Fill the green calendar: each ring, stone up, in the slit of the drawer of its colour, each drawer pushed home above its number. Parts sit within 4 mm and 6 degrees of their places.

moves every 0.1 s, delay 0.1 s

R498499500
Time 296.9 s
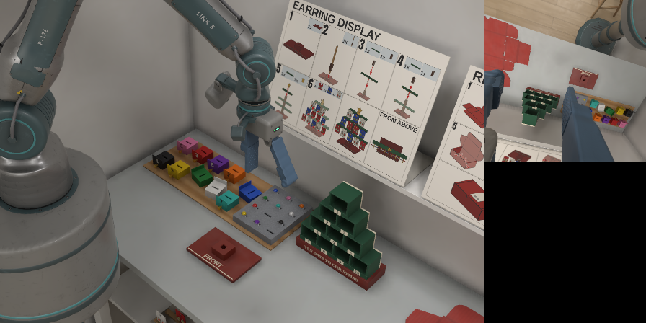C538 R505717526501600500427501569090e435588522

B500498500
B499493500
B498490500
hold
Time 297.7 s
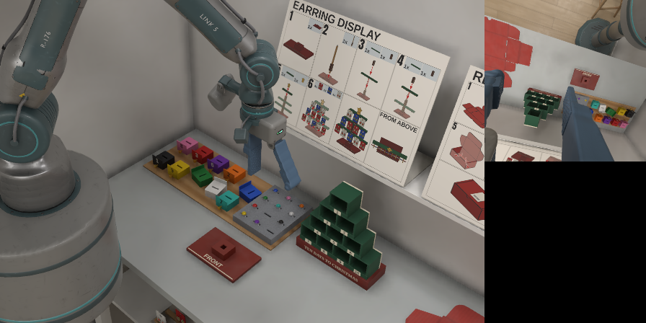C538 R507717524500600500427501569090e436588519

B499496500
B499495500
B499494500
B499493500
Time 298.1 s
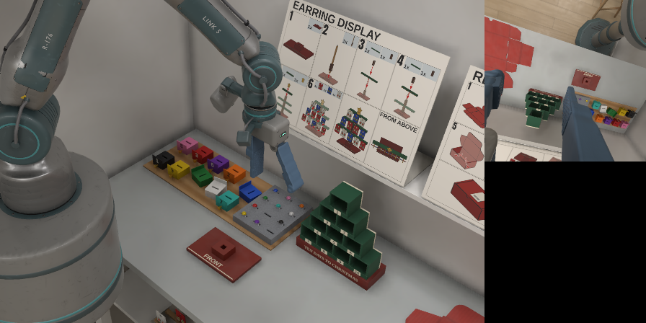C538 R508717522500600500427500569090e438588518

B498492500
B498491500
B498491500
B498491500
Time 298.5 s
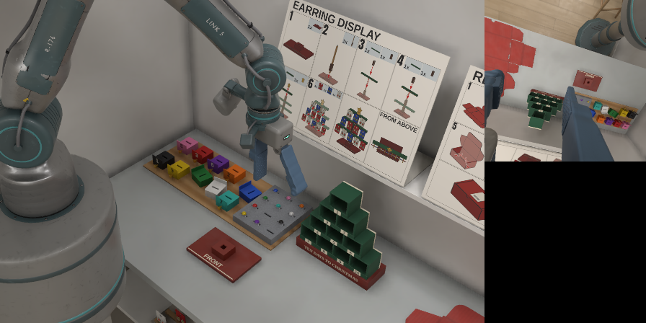C538 R510717519500600500427500569090e439588515

B498490500
B498489500
B498489500
B498489500
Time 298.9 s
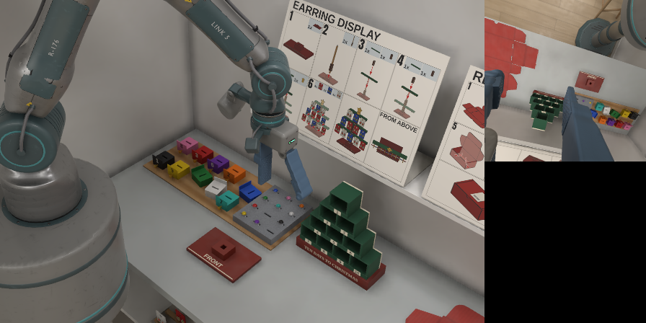C538 R513717515500600500427501569090e442588512

B498489500
B498489500
B498489500
B497489500
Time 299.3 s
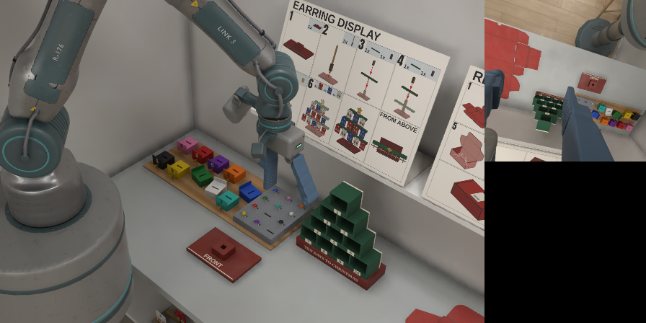C538 R515717512500600500427500569090e444588508

B497489500
B498489500
B498489500
B498490500
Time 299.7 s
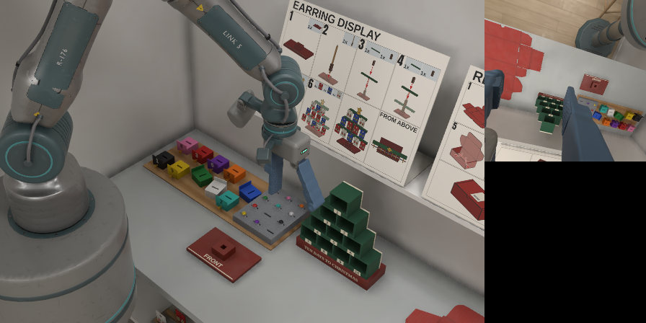C538 R518717508500600500427500569090e447588504

B498491500
R498498500 B499491500
B498491500
B498492500
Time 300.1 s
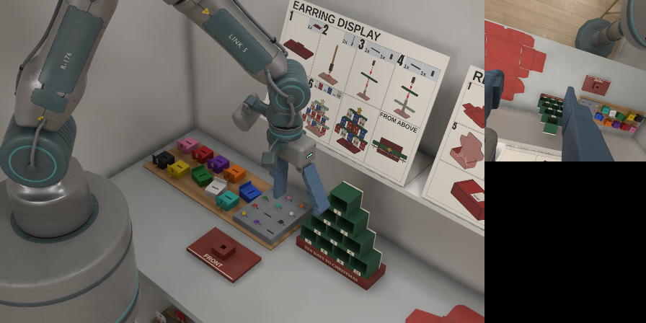C538 R520717504500600500427501569090e450588500

B499494500
B499495500
B499495500
B499495500
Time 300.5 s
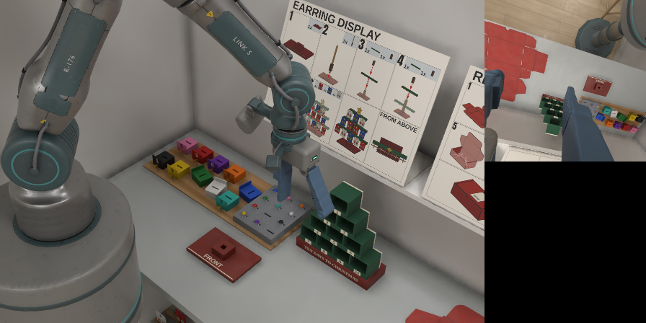C538 R522717503500600500427500569090e451588499

hold
B500498500
hold
hold
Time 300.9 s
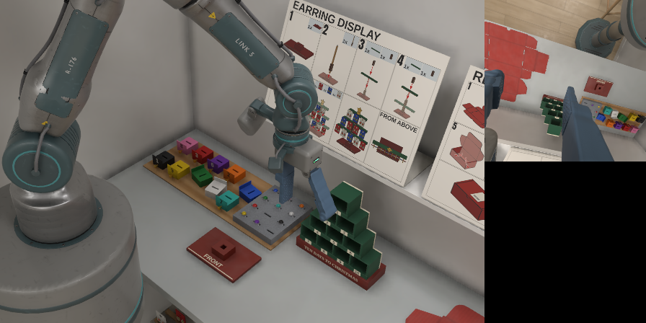C538 R522717502500600500427500569090e452588498

hold
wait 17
R498498500e498503500
Re496506500
Re494509500
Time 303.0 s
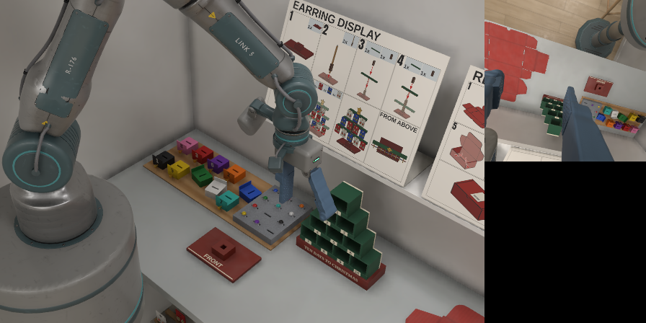C538 R522717502500600500427500569090e452588497

Re493511500
R499498500e491513500
Re490514500
Re490516500
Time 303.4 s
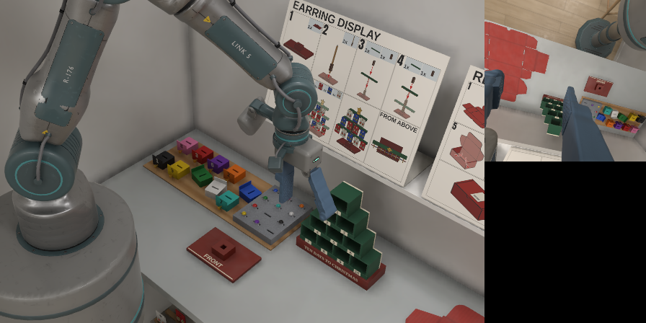C538 R522717502500600500427501569090e448592497

Re489517500
Re489518500
Re490518500
Re491518500
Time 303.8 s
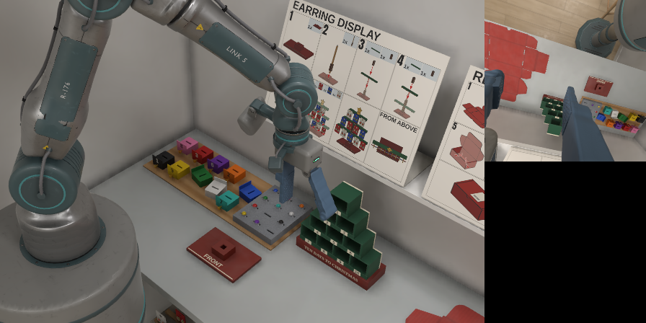C538 R522717502500600500427501569090e443599497

Re491518500
Re491519500
Re492519500
R499499500e494517500
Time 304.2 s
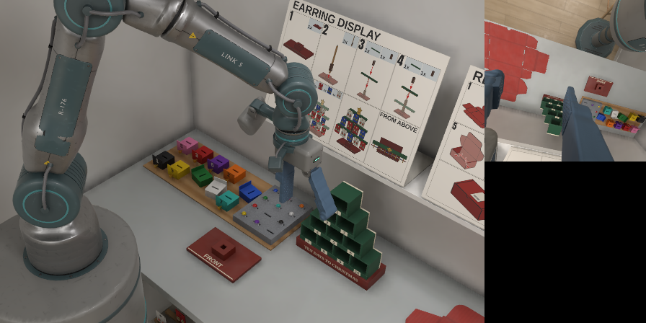C538 R522716502500600500427501569090e439606497

Re495514500
Re497512500
R498500500
Re499506500
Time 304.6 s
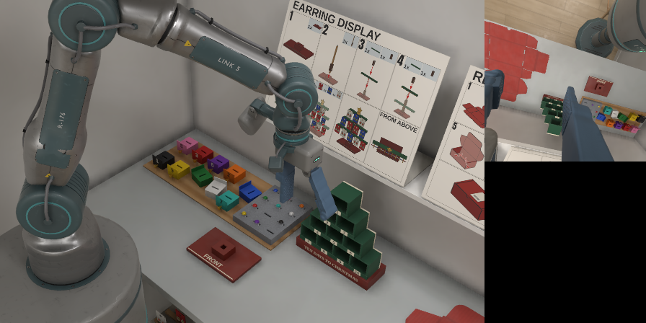C538 R523716502500600500427501569090e436612497

hold
hold
hold
hold
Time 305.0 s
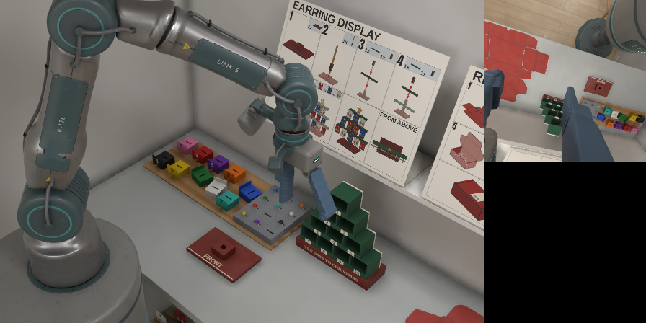C538 R522717502500600500427501569090e435613497

hold
R499501500
R498504500e501506500
R498509500e501511500
R498514500e500517500
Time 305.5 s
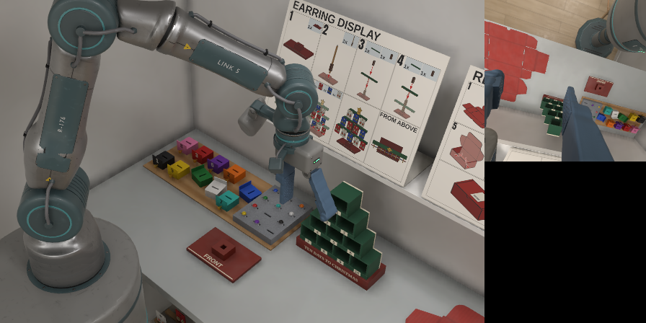C538 R522717502500600500427501569090e436614497

R499517500e501520500
R499522500e502523500
R498526500e503523500
R498525500e503523500
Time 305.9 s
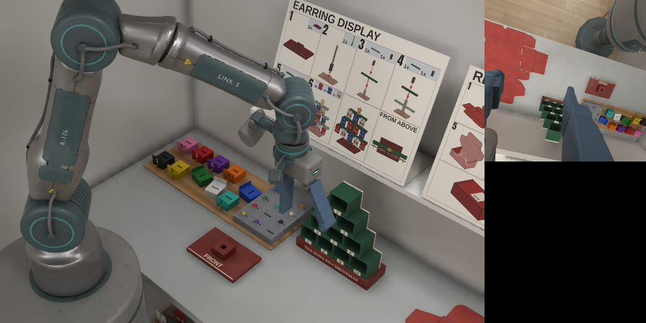C538 R523725502500600500427501569090e436622497

R498523500e502522500
R498520500e501522500
R498520500e501522500
R498520500e501522500
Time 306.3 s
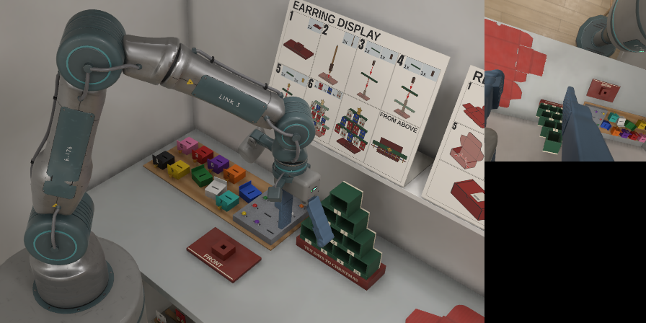C538 R522736502500600500427501569090e436633497

R498520500e501522500
R498521500e501522500
R499520500e501522500
R499521500e502522500
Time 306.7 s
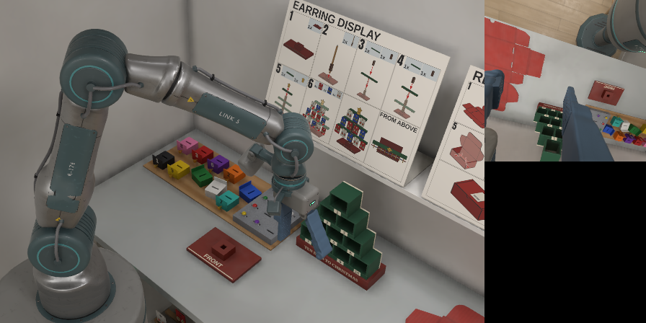C538 R522744502500600500427501569090e436639497

R499520500e501522500
R498520500e500522500
R498520500e500522500
R498520500e501522500
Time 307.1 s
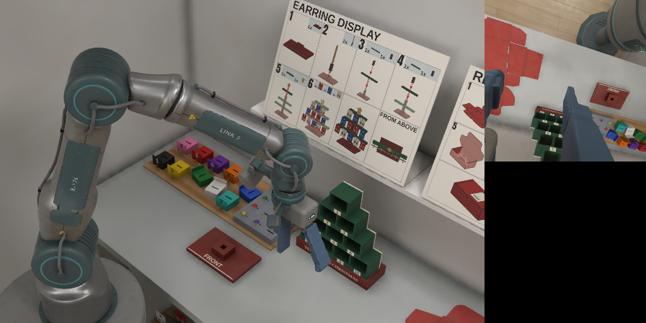C538 R522753502500600500427501569090e436648497

R499520500e501522500
R499521500e501522500
R499521500e501522500
R498520500e501522500
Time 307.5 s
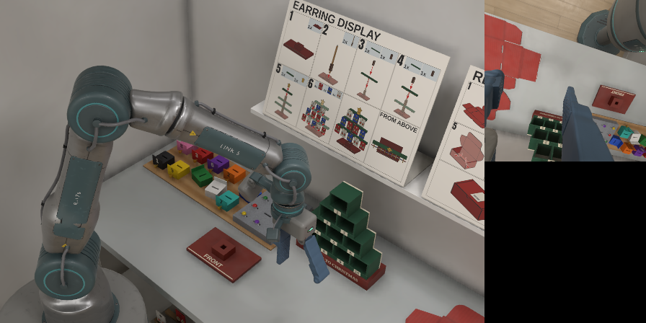C538 R522762502500600500427501569090e436657497

R498520500e501522500
R498520500e501522500
R499520500e501522500
R499520500e501522500
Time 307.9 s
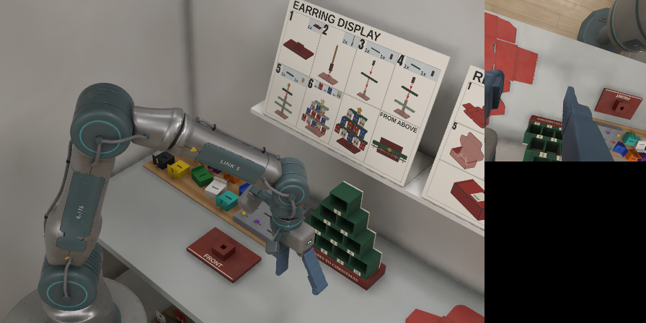C538 R522772502500600500427501569090e436668497

R499520500e501522500
R498518500e500522500
R498513500e498520500
R499507500e499514500
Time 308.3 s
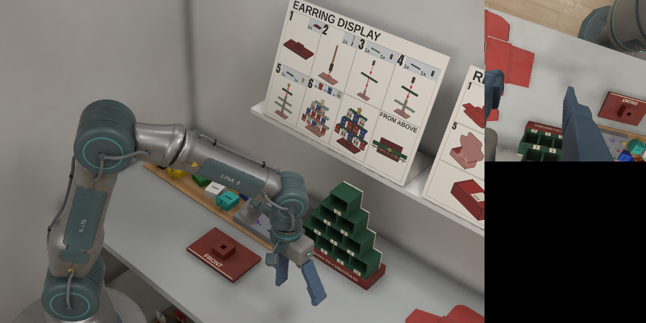C538 R522779502500600500427500569090e436675497

R499502500
hold
hold
R499500500
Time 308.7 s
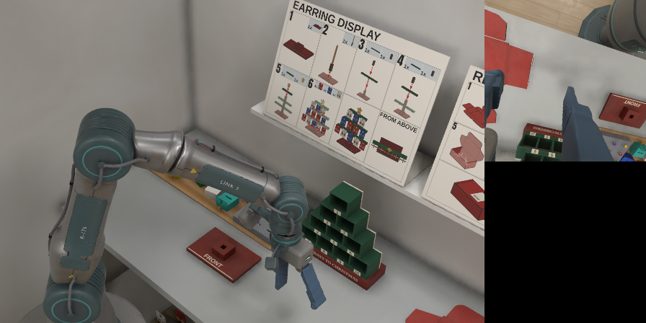C538 R522781502500600500427501569090e435678497

hold
R499499501500500500460
R499501511501500499460
R499503524502500498460
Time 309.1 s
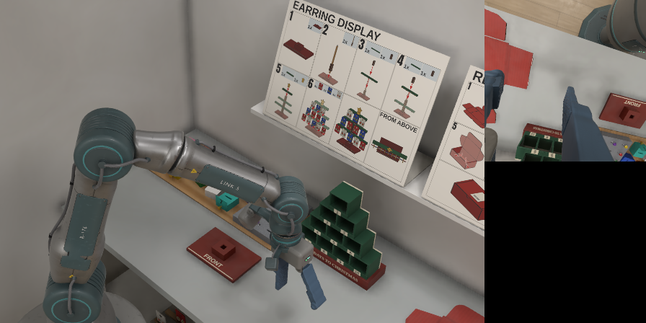C538 R522782502500600500427500569090e436678497

R499505538503500497460
R499506548503500497471
R499507553504500497500
R499507555504500496500
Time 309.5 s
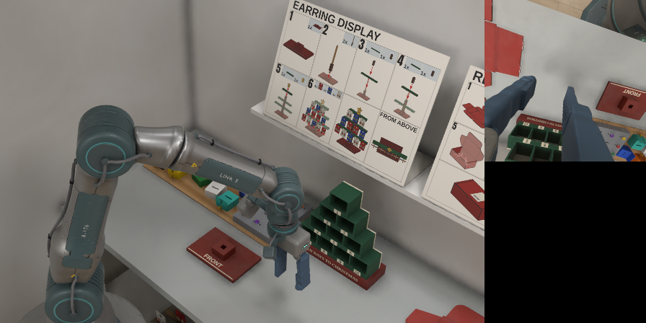C538 R522784516503600503427501569050e436679500

R499507554504500496500
R499507555504499496500
R500507555505499496500
R500507555505500496500
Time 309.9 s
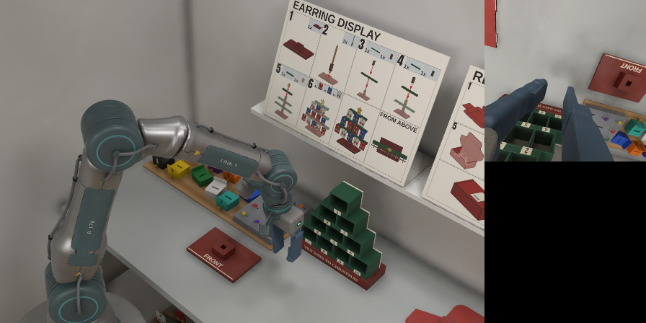C538 R522787538508599507427501568032e437679505

R499507554505500497500
R499507554505500497500
R500507554505500496500
R500507555505500496500
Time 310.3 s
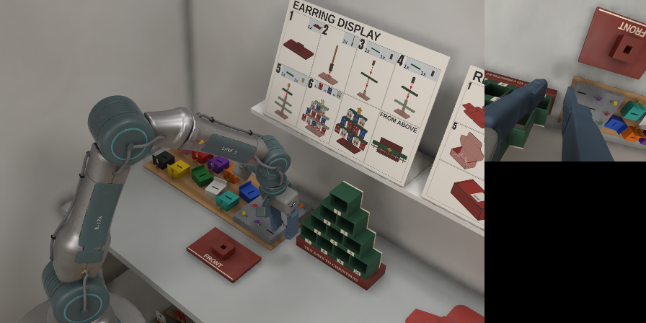C538 R522790560513598513427501568032e440682513

R500507555505499496500
R501507554505499496500
R501507549504500496500
R501508544504500497500
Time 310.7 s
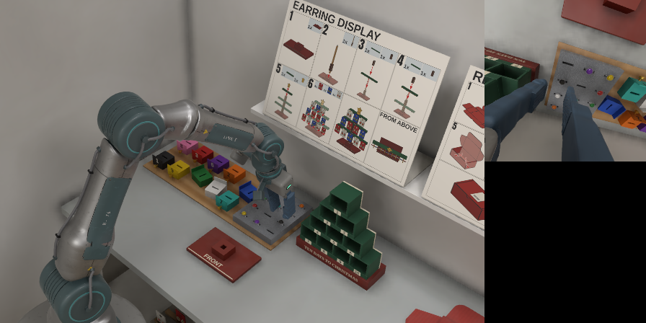C538 R522794585518596519427500568032e445686524

R503509535
R506511526
R506510516502500499500
R504508509
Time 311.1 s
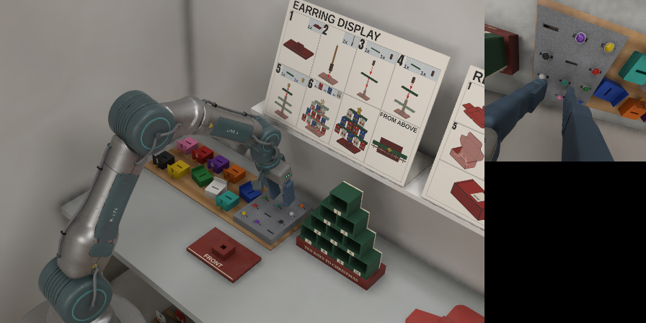C538 R524798598520596521427500568032e448690530

R502503503
hold
hold
hold
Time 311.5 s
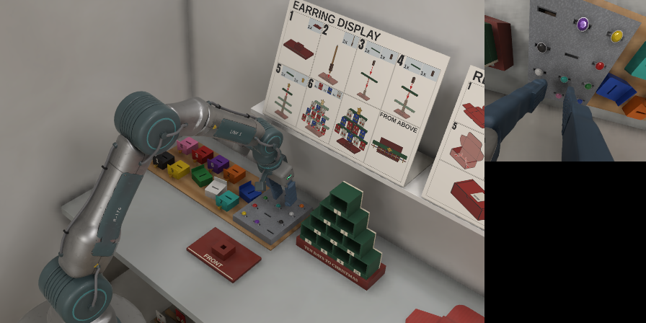C538 R525800600521595523427500568032e449691532

hold
hold
R499498499
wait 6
R498500501499500500500
R497503502
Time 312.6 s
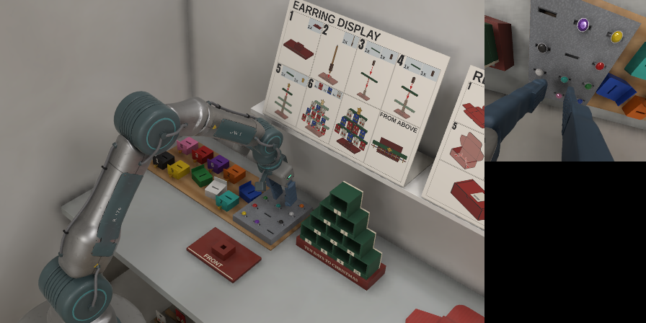C538 R525800600521595523427500568032e449691531

R498507503
R500509501
R501508500
R501506499500500499500
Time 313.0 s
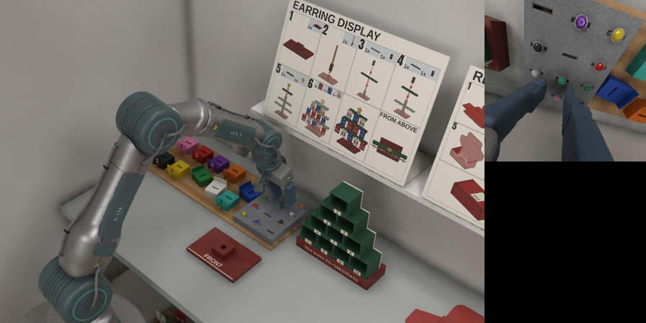C538 R525803601521595522427500568032e450692533

R501503497498501497500
R503501495496502496500
R504498495495502495500
R505497494495502494500
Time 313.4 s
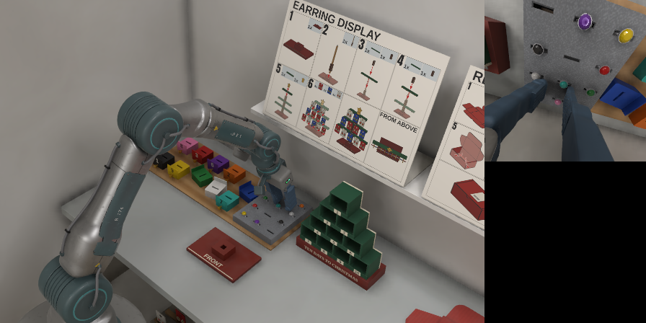C538 R526805601524595519428504569032e450693534

R506496493
R507496492
R506496493501500501500
R503498496
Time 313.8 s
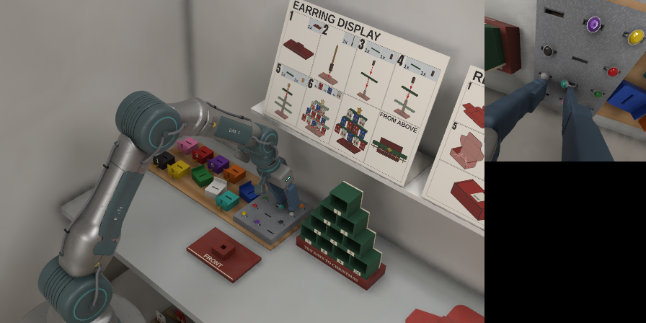C538 R529804598529595515429511570032e450693534

R500498499
R498497501501499501500
R494497504503498504500
R491496506506498506500
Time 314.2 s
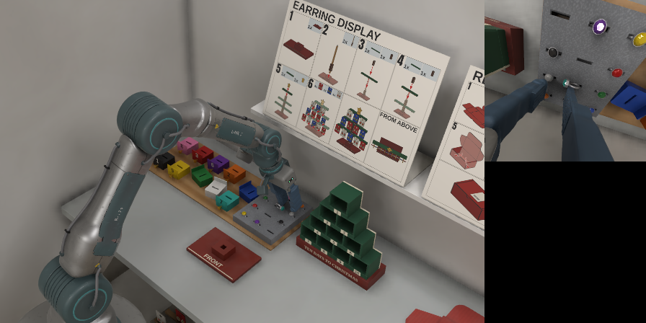C538 R529804598528595516429509570032e450692533

R489496506506498506500
R488496503505498505500
R490500500505497505500
R493503498505498505500
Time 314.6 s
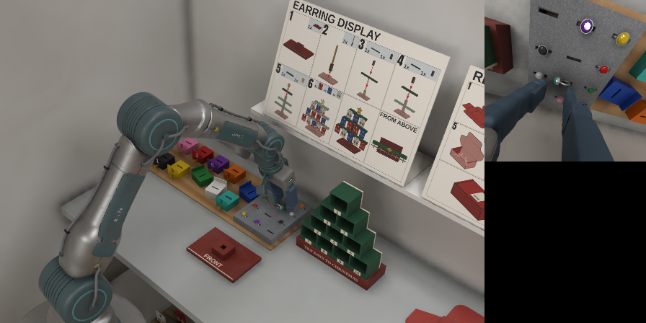C538 R525803600520595523426499568032e450692532

R497505497503499503500
R498505499
R499504500
R499502500
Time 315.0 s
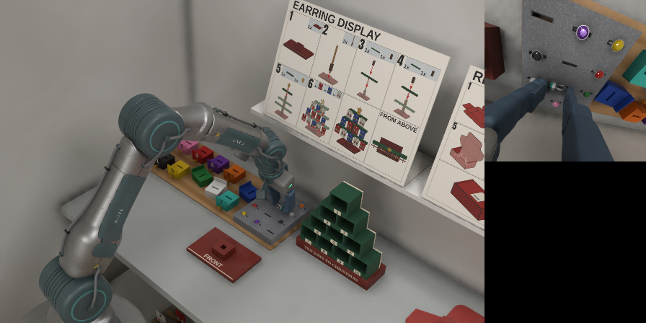C538 R524805599515595528425493566032e452692531

hold
R499499499
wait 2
R499499500500500500492
hold
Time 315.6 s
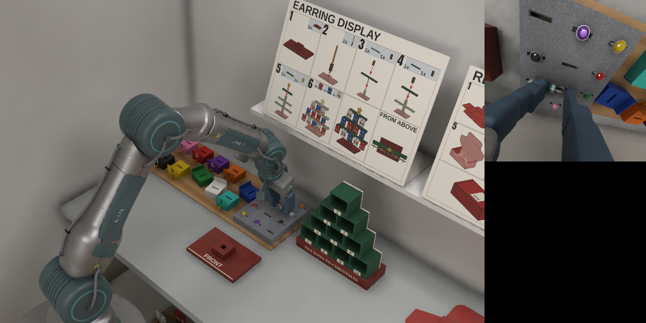C538 R523806599515595528425493566032e452692531

hold
hold
R497492497
R493479494500500500495
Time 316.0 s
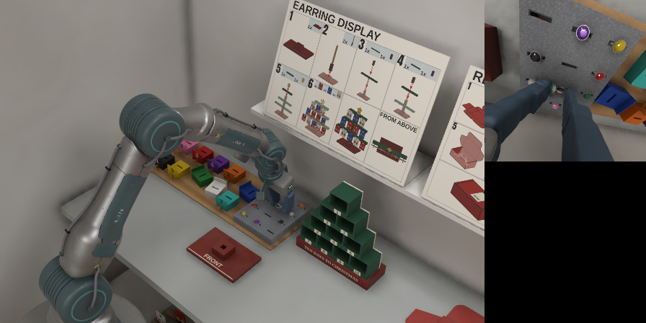C538 R523806599515595527425493566027e451692531

R481470495498500501500
R466472502495500504500
R455483511491499506500
R451493517489499507500
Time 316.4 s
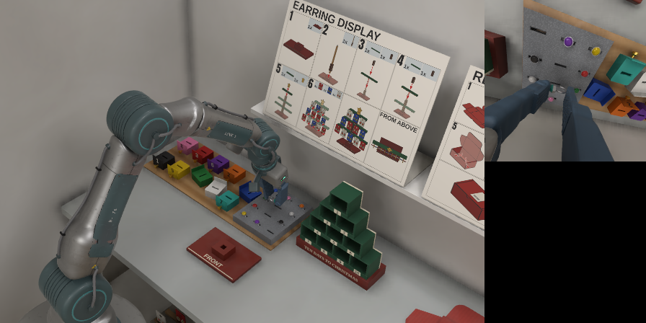C538 R516797598513596525426493566027e445688528

R451500519489500507500
R454502519490500507500
R462505515492500507500
R471510511494500505500
